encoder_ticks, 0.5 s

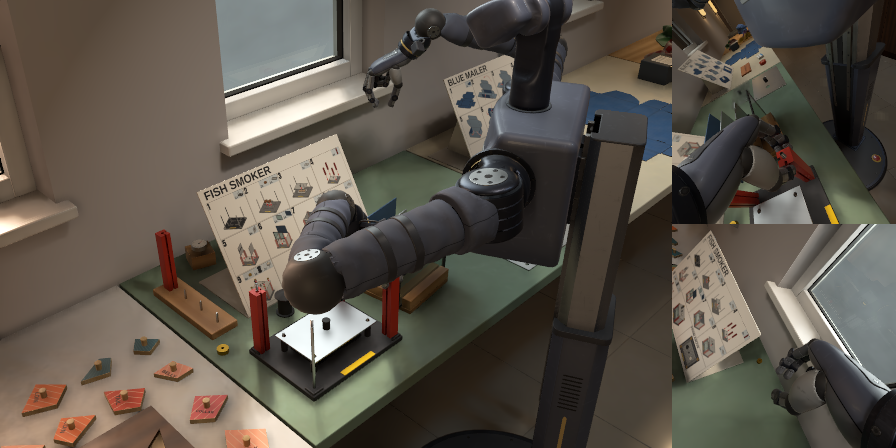R joints 81 93 -63 123 86 -70 23, 440 -380 332, 0 0 -100, 98 17 0, 22, tips 15 28 125, 24 65 125, 6 66 126, -10 40 66, -22 39 60. L joints 83 54 -101 131 110 -58 -43, 266 110 163, -18 7 -98, 40 92 0, 19, tips 14 -29 124, 23 -62 125, 6 -63 125, -10 -43 56, -22 -42 51. Torso joints 757. Base. Camera -74 1307 1062, 30 -79 -53, -94 -35 -1
2964,3101,1334,3451,3028,1252,2307,22,15,28,125,24,65,125,6,66,126,-10,40,66,-22,39,60,2991,2663,901,3542,3296,1391,1553,19,14,-29,124,23,-62,125,6,-63,125,-10,-43,56,-22,-42,51,757,0,0,2048

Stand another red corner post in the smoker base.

2964,3101,1334,3452,3028,1251,2308,22,15,28,125,24,66,126,6,65,125,-10,40,66,-21,39,59,2996,2667,902,3550,3289,1390,1561,4,17,-46,119,22,-53,122,6,-56,122,-11,-43,56,-22,-42,51,757,0,0,2048
